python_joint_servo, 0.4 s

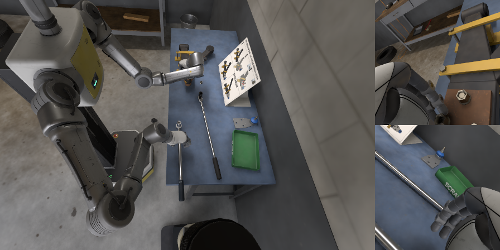R joints 43 69 -87 134 7 -62 90, 486 -227 145, 0 0 -100, 99 17 0, 43, tips 14 21 134, 25 81 135, 7 80 136, -11 81 131. L joints 34 -10 21 72 -52 -115 108, 569 341 99, 0 0 -100, 58 -81 0, 10, tips 16 -37 134, 26 -64 135, 7 -62 135, -11 -46 60. Torso joints 874. Base. Camera 442 -614 1025, 10 49 -87, 99 -8 7
right.servo_j([0.748, 1.211, -1.511, 2.340, 0.130, -1.091, 1.566])
right.gripper.move(0.043)
right.move_thumb(0.014, 0.021, 0.134)
right.move_index(0.025, 0.081, 0.135)
right.move_middle(0.007, 0.080, 0.136)
right.move_ring(-0.011, 0.081, 0.131)
left.servo_j([0.587, -0.168, 0.360, 1.258, -0.908, -2.013, 1.879])
left.gripper.move(0.010)
left.move_thumb(0.016, -0.037, 0.134)
left.move_index(0.026, -0.064, 0.135)
left.move_middle(0.007, -0.062, 0.135)
left.move_ring(-0.011, -0.046, 0.060)
torso.move(0.874)
base.move(0.000, 0.000, 0.000)

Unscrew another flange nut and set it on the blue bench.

right.move_thumb(0.014, 0.020, 0.135)
left.servo_j([0.533, -0.138, 0.259, 1.321, -0.851, -2.003, 1.796])
left.gripper.move(0.013)
left.move_thumb(0.016, -0.036, 0.134)
left.move_index(0.026, -0.066, 0.135)
left.move_middle(0.007, -0.064, 0.135)
left.move_ring(-0.011, -0.046, 0.061)
